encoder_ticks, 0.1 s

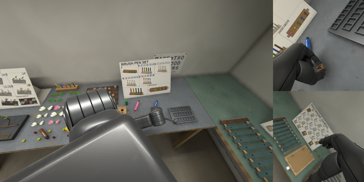R joints -7 119 22 99 108 -62 21, 442 -413 480, 0 0 -100, 100 0 0, 96, tips 15 -12 123, 21 106 124, 4 106 125, -13 107 122, -28 104 102. L joints -10 17 -17 122 -20 -89 60, 331 251 22, -1 0 -100, -76 -65 0, 6, tips 15 -32 124, 15 -61 125, 6 -43 74, -10 -40 66, -22 -39 59. Torso joints 381. Base. Head 57 48. Camera 33 64 671, 37 55 -75, 83 -55 0
1967,3405,2299,3173,3282,1337,2287,96,15,-12,123,21,106,124,4,106,125,-13,107,122,-28,104,102,1931,2237,1853,3439,1821,1030,2730,6,15,-32,124,15,-61,125,6,-43,74,-10,-40,66,-22,-39,59,381,0,0,2048,2692,2599

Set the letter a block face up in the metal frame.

1967,3405,2299,3173,3282,1337,2287,96,15,-12,123,21,106,124,4,106,125,-13,107,122,-28,104,102,1930,2239,1853,3442,1824,1032,2727,0,15,-36,123,16,-56,124,6,-44,74,-10,-40,66,-21,-39,59,381,0,0,2048,2691,2599
